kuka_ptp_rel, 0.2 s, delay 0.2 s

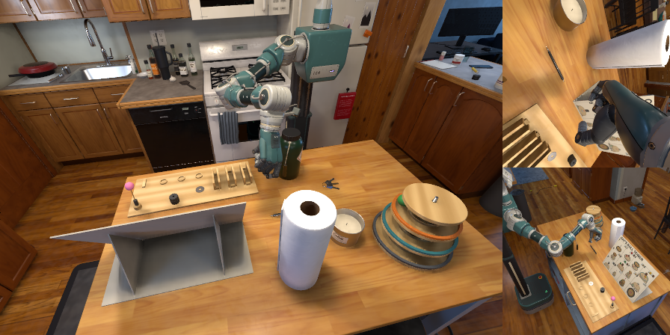R joints 58 56 -44 87 52 -94 -8, 568 -407 196, -28 -46 -84, 88 22 -41, 29, tips 16 16 107, 17 77 107, 6 44 74, -10 40 66, -21 39 59. Torso joints 816. Base. Camera 1122 -534 667, -76 14 -64, 21 98 -4

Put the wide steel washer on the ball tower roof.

PTP_REL {A1 -9.25, A2 7.16, A3 3.76, A4 1.80, A5 1.50, A6 8.98, A7 11.06}
GRIP(28.8)
